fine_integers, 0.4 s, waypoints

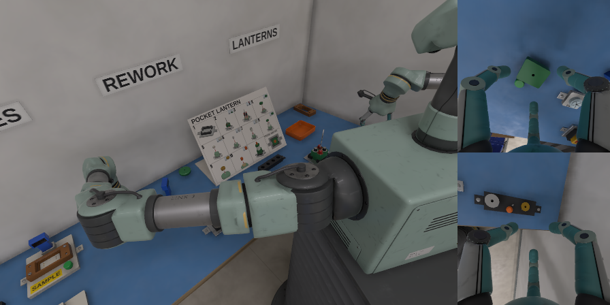R 516 -369 142, 40 -13 -91, 6 -98 17, 59, tips 0 -38 147, 32 19 147, -33 19 147. L 375 677 59, 0 0 -100, 96 -27 0, 86, tips 0 51 147, 44 -25 147, -44 -25 147. Base. Camera -199 376 717, 77 -12 -63, -23 -97 -10
51620,-36882,14150,29260,1344,6000,5897,0,-3772,14667,3227,1855,14695,-3262,1852,14652,37507,67714,5875,24974,19036,41,8604,0,5112,14675,4427,-2527,14654,-4417,-2543,14658,0,0,0

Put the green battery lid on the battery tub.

51535,-36873,14246,29261,1343,5994,5892,0,-3780,14665,3199,1908,14687,-3275,1849,14645,37657,67971,3026,24980,19040,29,7068,0,4235,14676,3726,-2179,14654,-3733,-2095,14658,-3,3,-6
